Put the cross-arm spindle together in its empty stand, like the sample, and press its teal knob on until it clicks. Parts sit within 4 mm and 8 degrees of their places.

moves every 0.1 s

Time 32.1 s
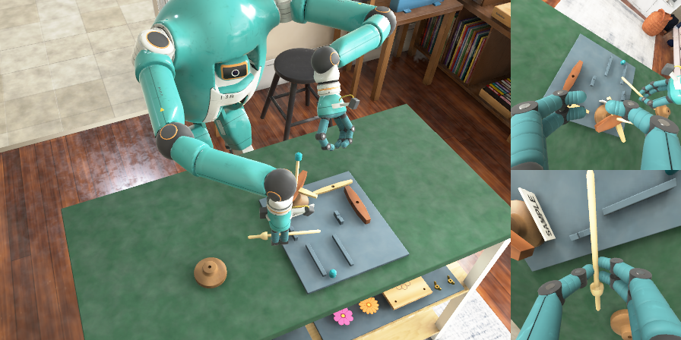C548 R516750426504599512508512401002t500490645i512510647m488510647e451699458 L555719473515577438428466440024t500521630i512480631m488480631e593681567

R487496497491506488500
R486495497490507487500
R485494496490508487500
R485494495490508487500
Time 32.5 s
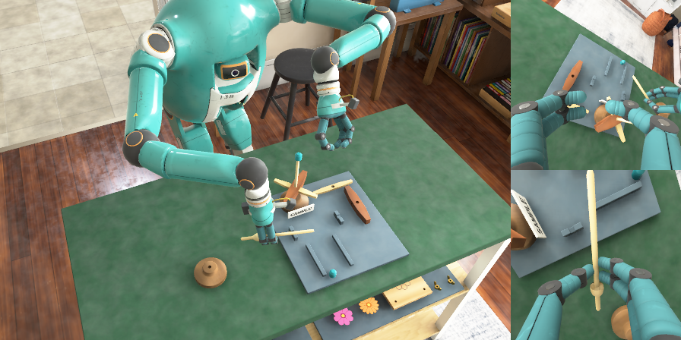C548 R510747424523597495498496400002t500490645i512510647m488510647e429702456 L555719473515577438427466440024t500521630i512480631m488480631e593681567

R484493495491508486500
R484492494491509486500
R483492493491509486500
R483492493492509486500
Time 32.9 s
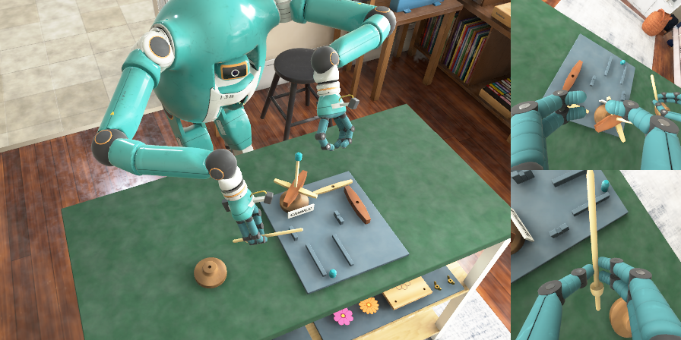C548 R504743420541589477482483403002t500490645i512510647m488510647e410702458 L555719473515577438427466440024t500521630i512480631m488480631e593681567

R483491492493509485500
R483491491494509485500
R482491490494509485500
R481492490494508484500
